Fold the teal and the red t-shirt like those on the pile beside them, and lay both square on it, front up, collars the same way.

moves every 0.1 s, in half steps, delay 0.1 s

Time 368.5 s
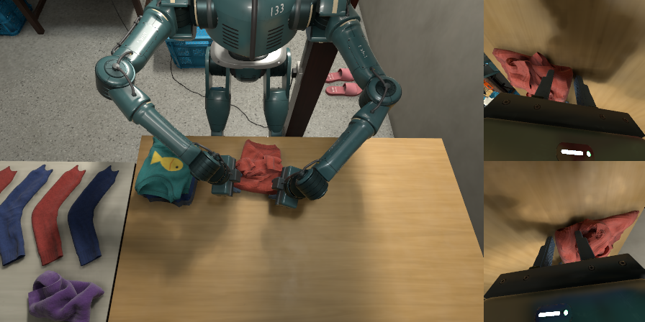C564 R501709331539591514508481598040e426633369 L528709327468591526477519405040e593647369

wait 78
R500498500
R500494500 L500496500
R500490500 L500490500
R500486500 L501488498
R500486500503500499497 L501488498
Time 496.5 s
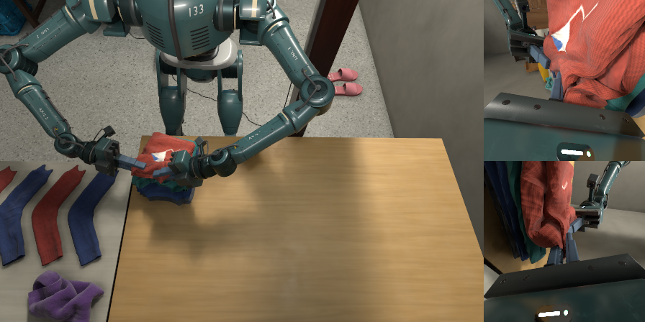C564 R433688334596518477524407527007e337658404 L440691330409541498540587472006e552647369

R497506501 L500512500
L499508502499500497500
R500502500
hold
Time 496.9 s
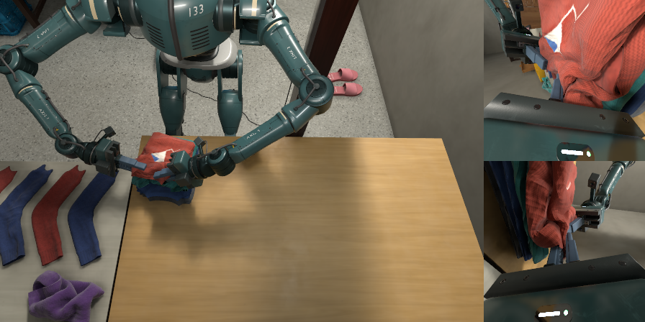C564 R433689334595519477525407527007e337658404 L440693330411545497544585472006e551645368

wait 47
L500502500
R501502498 L501504498
R501502498502500501500 L499506497
R501502498 L499506497501500498500
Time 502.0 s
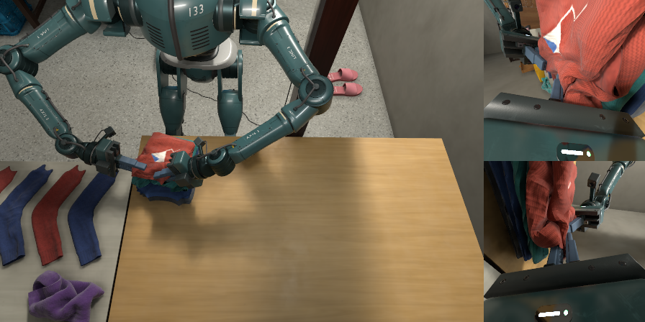C564 R433689334595519477525407527007e337658404 L440694330411545497544585472006e551645368

R501502496 L501506496
R501502496 L502504494
R503502495 L503504492500498500500
R504500493 L504504493
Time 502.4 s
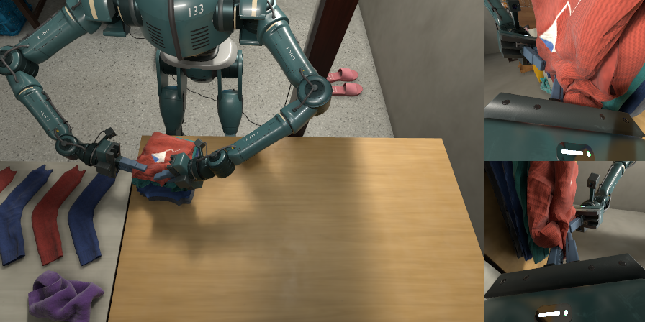C564 R433690333595520477526407526007e338658403 L440695329411546498544585472006e550646368

R506500492 L506504492
R506502492 L507502490
R506502492 L507502490
R506500492 L507502490
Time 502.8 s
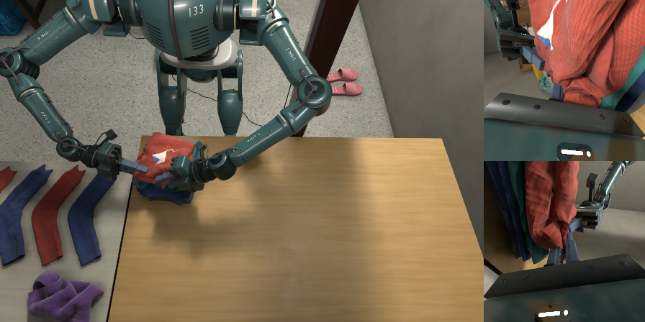C564 R434690331595520477526407526007e339659402 L441695327411546497545585472006e550647368

R507500490 L507502490
R507502490 L507502490
R506502492 L507502490
R506500492 L505500489
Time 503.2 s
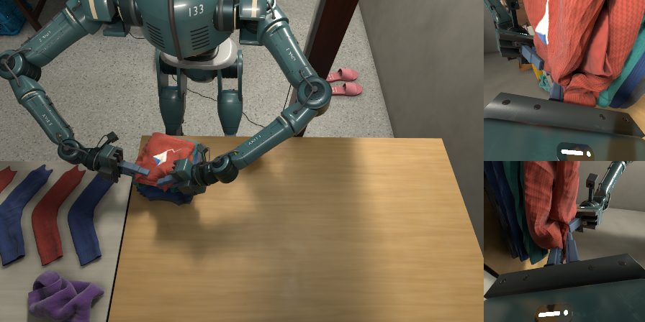C564 R436690329595520477526407526007e340659400 L443696325411546497545585473006e550647368

R506500492 L505500489
R507502490 L507500490
R507502490 L506502492
R506502492 L506502492
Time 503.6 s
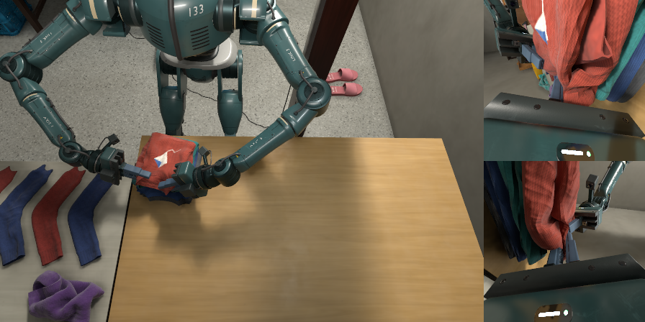C564 R437690327595520477526407526007e342660398 L444696323411546497545585472006e550648368

R504502493 L506502492
R504500493 L506500492
R504500493 L504500493
R503500495 L503500495
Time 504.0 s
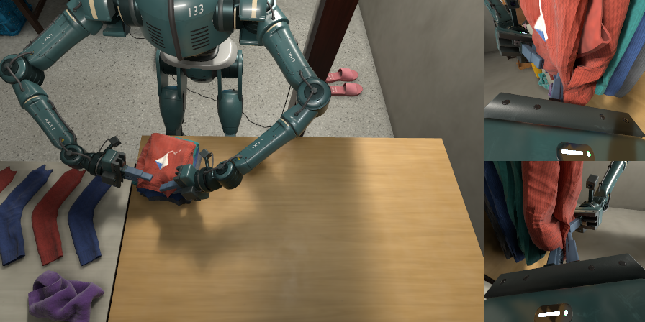C564 R438690326595520477526407526007e343660397 L445696321411546497545585472006e550649368

hold
R501500498
hold
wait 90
R500500500500502500500 L500498500
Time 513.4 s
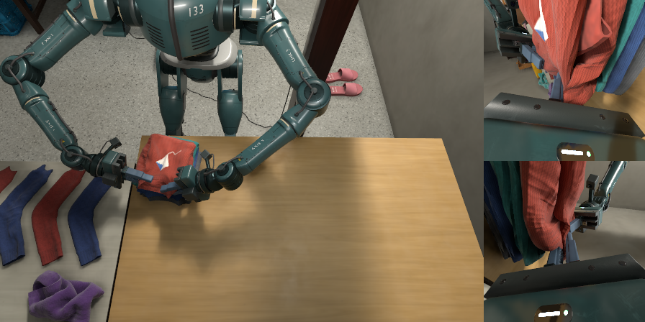C564 R439691325595520477526407526007e344660396 L446696320411546497545585472006e550649368

L498492499
R499498502 L498488499
R498498503 L499488502
R498498503499500502500 L498490503
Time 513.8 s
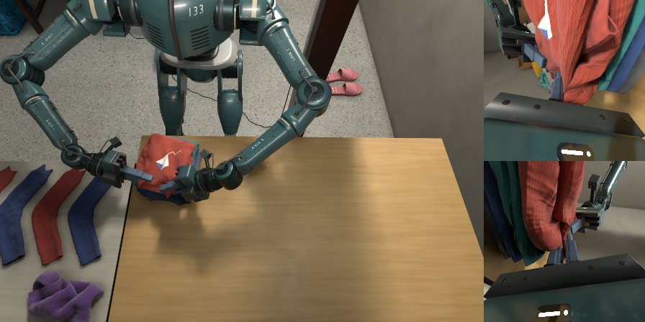C564 R438690325595520476526407526007e343660396 L445694320411546497545585472006e550648368

R498500503 L498492503
R498500503 L496494507
R496500507 L494498508
R494500508 L494500508
